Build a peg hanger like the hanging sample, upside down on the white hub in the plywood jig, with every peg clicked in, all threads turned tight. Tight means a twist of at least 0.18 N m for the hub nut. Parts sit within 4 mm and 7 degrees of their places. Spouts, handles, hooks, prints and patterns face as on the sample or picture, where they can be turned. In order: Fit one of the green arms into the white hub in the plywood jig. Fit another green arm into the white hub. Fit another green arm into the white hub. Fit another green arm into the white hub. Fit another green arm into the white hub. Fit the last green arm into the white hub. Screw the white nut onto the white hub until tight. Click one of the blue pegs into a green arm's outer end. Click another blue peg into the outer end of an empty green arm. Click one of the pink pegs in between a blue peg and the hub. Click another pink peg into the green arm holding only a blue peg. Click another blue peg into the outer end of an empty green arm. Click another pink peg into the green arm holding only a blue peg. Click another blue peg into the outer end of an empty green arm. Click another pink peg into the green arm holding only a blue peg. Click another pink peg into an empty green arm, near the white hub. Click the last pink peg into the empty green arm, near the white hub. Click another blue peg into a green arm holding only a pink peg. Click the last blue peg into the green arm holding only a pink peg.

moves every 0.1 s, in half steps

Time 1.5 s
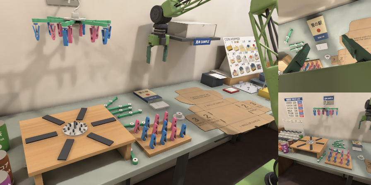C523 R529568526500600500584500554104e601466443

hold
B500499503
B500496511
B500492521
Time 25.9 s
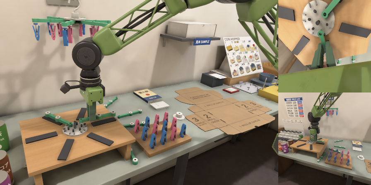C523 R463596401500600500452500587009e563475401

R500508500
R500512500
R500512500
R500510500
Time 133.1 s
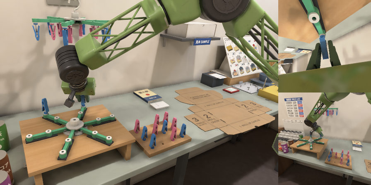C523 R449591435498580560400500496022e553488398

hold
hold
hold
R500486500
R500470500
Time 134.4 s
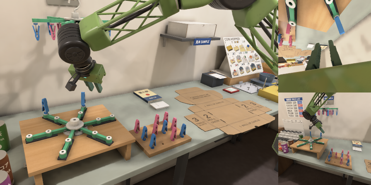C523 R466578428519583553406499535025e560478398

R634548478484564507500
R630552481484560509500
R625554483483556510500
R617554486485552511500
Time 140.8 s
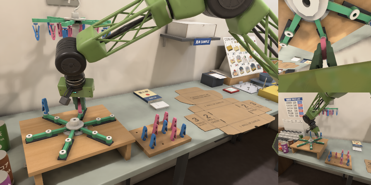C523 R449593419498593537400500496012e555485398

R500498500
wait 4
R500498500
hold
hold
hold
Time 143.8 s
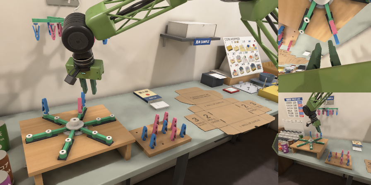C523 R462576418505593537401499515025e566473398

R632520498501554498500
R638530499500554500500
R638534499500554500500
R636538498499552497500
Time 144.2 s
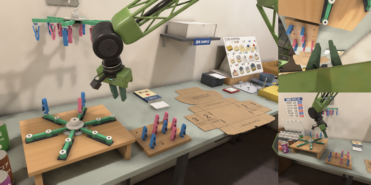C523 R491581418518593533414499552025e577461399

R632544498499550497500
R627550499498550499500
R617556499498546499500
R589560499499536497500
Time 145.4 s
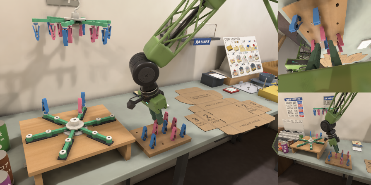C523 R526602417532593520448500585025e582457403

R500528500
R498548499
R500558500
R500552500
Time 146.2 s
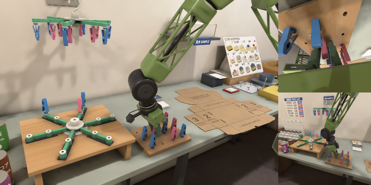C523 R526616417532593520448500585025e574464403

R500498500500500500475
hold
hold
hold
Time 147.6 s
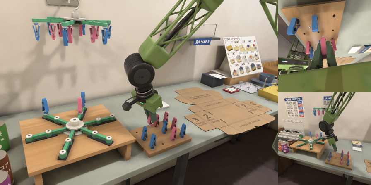C523 R517601419527593526430500571012e580459402

R380438483502418501500
R371448473501414503500
R365454466499412502500
R361460464499410502500
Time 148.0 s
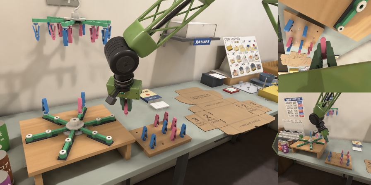C523 R490588414507593537401501517012e578460395

R364470468499414502500
R371480473499418502500
R378486475499422502500
R389490475501428503500
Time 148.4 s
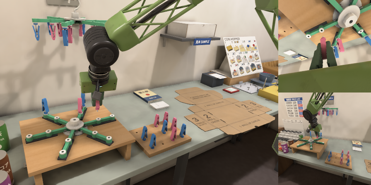C523 R463583408485593534410501457012e572466393

R396494476499432502500
R399494477499436502500
R402494481499438502500
R420502485499448502500
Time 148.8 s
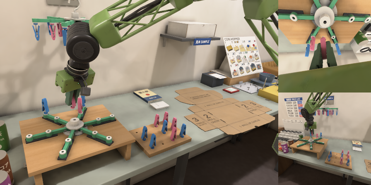C523 R441581403471593523440501420012e564474394

R443518492499464502500
R467526496499480502500
R486530499
R498520499
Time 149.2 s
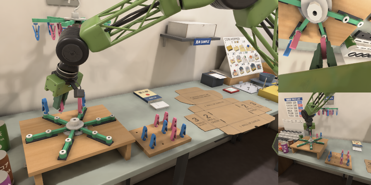C523 R433585402467593517455501411012e559479396

hold
hold
hold
hold
R491504505
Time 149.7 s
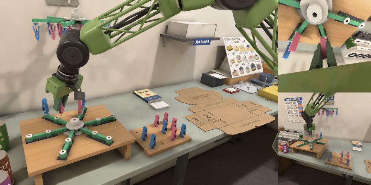C523 R433586402467593517454500411012e559480396

R481508510
R475514514
R476516512
R484516509
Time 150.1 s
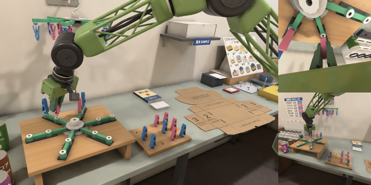C523 R428589405467593517454500411012e555484397

R495518502
R500520500
R500522500
R500526500
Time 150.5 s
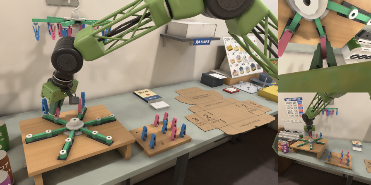C523 R428592405467593517454500411012e554486397

R500528500498500499500
R500526500
R500520500
R500510500
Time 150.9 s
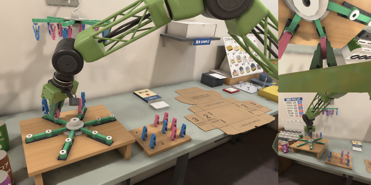C523 R428593405466593517455500411012e554486397

R500502500
R500500500
hold
hold
R500500500500500500510
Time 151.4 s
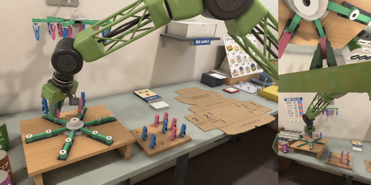C523 R428593405467593517454500411012e554486397

hold
hold
hold
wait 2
R500484500
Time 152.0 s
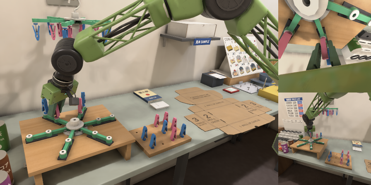C523 R428593405467593517454500411022e554486397

R500468500
R500448500
R501438498
R513442494499502497500
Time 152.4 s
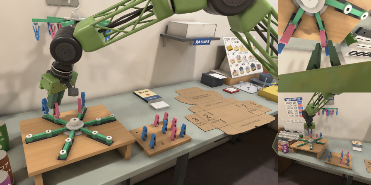C523 R428583405467593517455500411022e557483397

R530458490498508495500
R557490486497522492500
R584516484496536490500
R600526492491554490500
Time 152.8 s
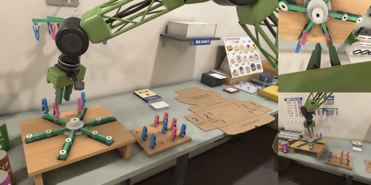C523 R440580402474595519441500419022e563476395

R608526504489570489500
R610524509489580489503
R612524510488586491500
R615524513487590495500
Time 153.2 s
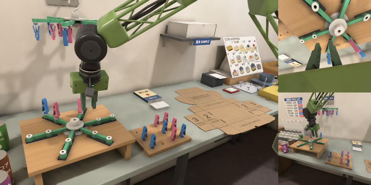C523 R463585403491598520407499463025e570468395

R617522514486592497500
R618520512484594498500
R618522512483596500500
R618524512484596502500
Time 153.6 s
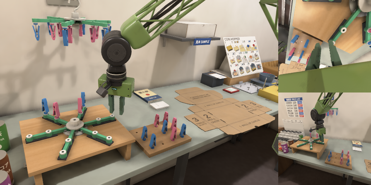C523 R488590406503599511405499531025e580459400

R613528513487594506500
R603532513489586506500
R575538511491566505500
R546544508494542504500
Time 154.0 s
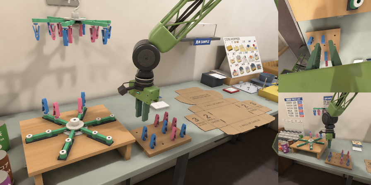C523 R509597408501600501440500580025e590452405

R523540503499520502500
R508528501500506500500
R500516500
hold
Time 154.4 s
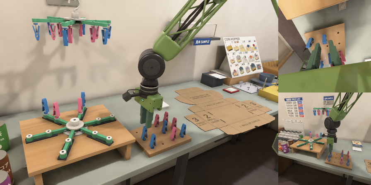C523 R512603408500600500447500585025e588453405

hold
R500512500
R500526500
R500546500
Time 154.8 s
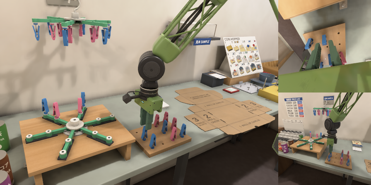C523 R512606409500600500447500585025e586454405

R500558500
R500552500
R500534500
R500516500
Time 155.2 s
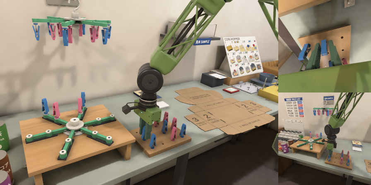C523 R512616408500600500447500585025e580459406

hold
hold
R500500500500500500475
hold
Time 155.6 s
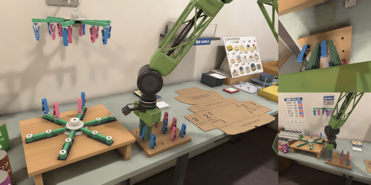C523 R512617409500600500447500585021e579460406

hold
hold
hold
hold
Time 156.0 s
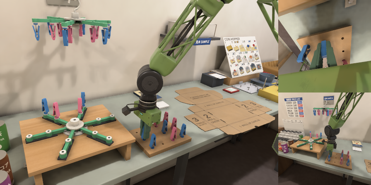C523 R512617409500600500447500585012e579460406

R500486500
R498470499
R489444496
R471426491
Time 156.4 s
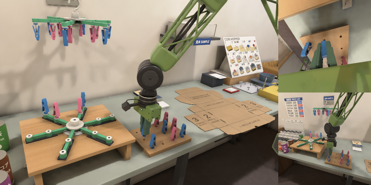C523 R511610408500600500447500585012e583457405

R446410483501500498500
R423410476
R404424466
R393440460
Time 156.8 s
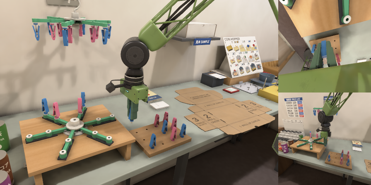C523 R496592403501600500447500585012e585455402

R384460456
R378472454
R375482452
R377484453
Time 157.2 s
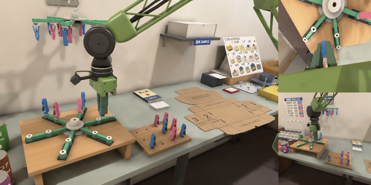C523 R470584394502600500447500585012e572467397

R375486451499498502500
R375488452
R382492455
R388494458
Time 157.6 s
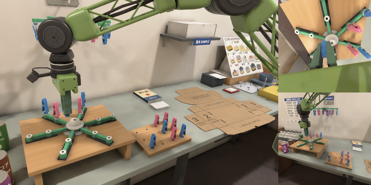C523 R445581384501600500447501585012e555485392

R400498460
R410504466499500502500
R425510472
R444526478
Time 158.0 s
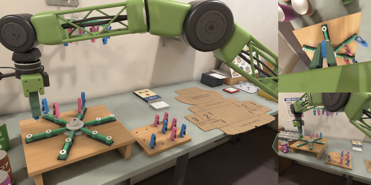C523 R426580377501600500447500584012e540508387

R464536483
R481534493
R494526498
R500514500
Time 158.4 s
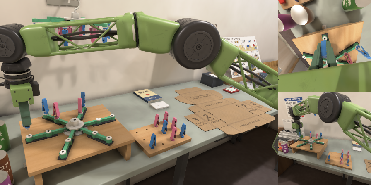C523 R421587375501600500447500585012e535517386

hold
hold
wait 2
R500510500
R502520501
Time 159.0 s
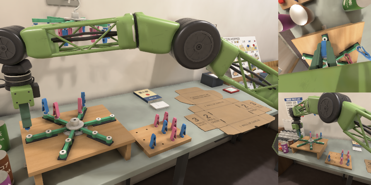C523 R421588375500600500447500584012e535517386

R502524501
R500520500
R500520500
R500522500
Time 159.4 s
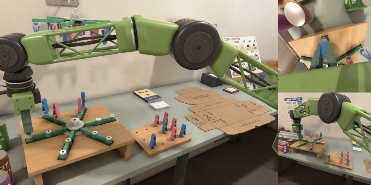C523 R421592375500600500447500584012e535518386

R500524500
R500528500500500500500
R500526500
R500518500
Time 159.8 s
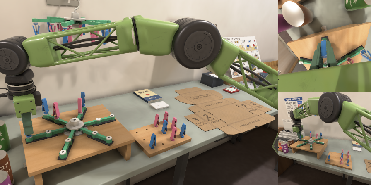C523 R421594375499600500446500584012e535517386

R500510500
R500500500
R500498500
hold
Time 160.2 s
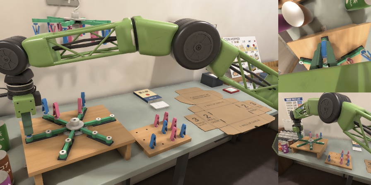C523 R421594375500600500447500584012e535517386

hold
hold
R500498500500500500510
hold
hold
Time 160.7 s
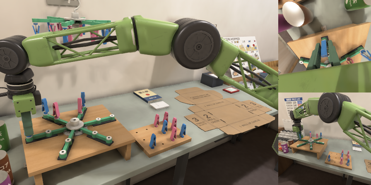C523 R421593375500600500447500585022e535517386

hold
hold
hold
R500488500
R500470500
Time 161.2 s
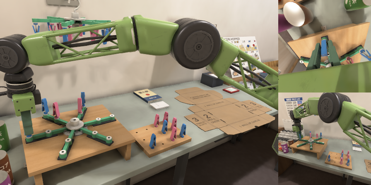C523 R421592375500600500447500584022e535517386

R500448500
R502438501
R512442507
R525452514
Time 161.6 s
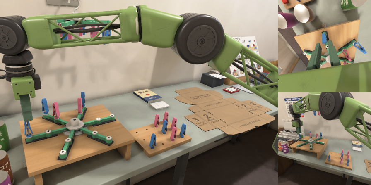C523 R423580376500600500446500584022e537514386

R547470527
R567490537
R582502548
R591508553
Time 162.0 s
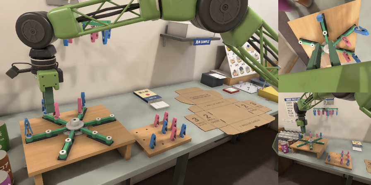C523 R437578384500600500447500585022e549494391

R598512556500500500503
R608514560500500500503
R614518565
R618520566
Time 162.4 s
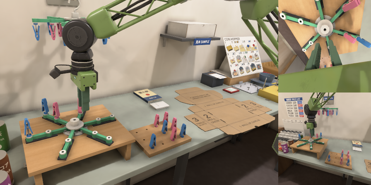C523 R461582398499600500447500584025e565473398

R619520564
R618520566
R618520566
R616520565501502498500
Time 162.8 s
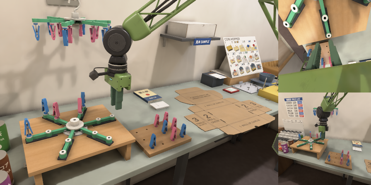C523 R487587411499600500447500585025e580459406

R616520565
R615522567
R615524567
R611528563
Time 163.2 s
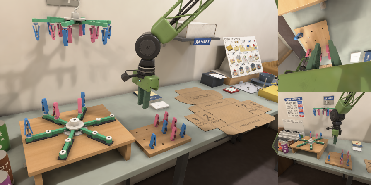C523 R512592426499600500447500585025e594449413

R599532554
R572540541
R544544526
R521540513
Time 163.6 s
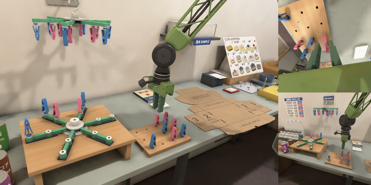C523 R526600433499600500447500585025e598447419

R506528502
R500514500
hold
R500500500
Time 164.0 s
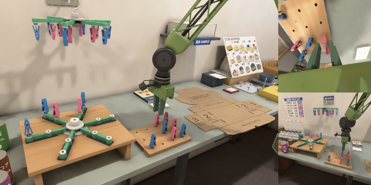C523 R526603433500600500447500585025e596448420

hold
hold
R500510500
R500526500
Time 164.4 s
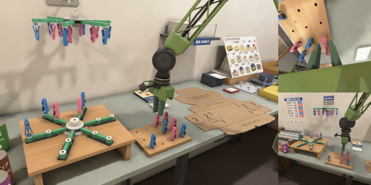C523 R526605433500600500447500585025e595449420

R498548499
R498558499
R500552500
R502534501
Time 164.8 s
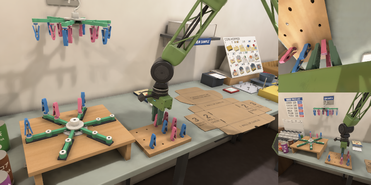C523 R526615433500600500447500585025e588454421

R503516499
hold
hold
R497498501500500500475
